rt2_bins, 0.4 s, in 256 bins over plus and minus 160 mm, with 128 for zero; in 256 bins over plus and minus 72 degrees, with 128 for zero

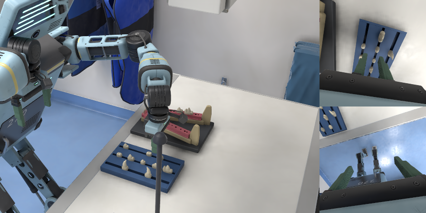R 271 -125 296, 0 0 -100, 0 -100 0, 110. L 575 113 105, -1 0 -100, 6 -100 0, 30. Base. Camera 1052 -907 1015, -35 76 -55, 90 44 3

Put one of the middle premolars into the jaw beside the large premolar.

0 128 128 128 128 128 128 0 129 117 114 128 128 126 186 128 128 128
